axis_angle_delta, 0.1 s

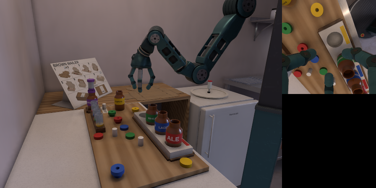R 375 323 1099, 1 1 -100, -100 -8 -1, 56, tips 0 -36 153, 31 18 153, -32 18 152. Base. Camera -162 963 1314, 62 -73 -28, -77 -64 0

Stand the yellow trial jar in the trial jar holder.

position: 5.5 -1.3 -0.7; rotation: -0.15 -0.05 -0.99 2.4; gripper: 5.6; thumb: 0.0 -0.1 0.0; index: 0.1 0.1 0.0; middle: 0.0 0.0 0.0
base: 0.0 0.0 0.0
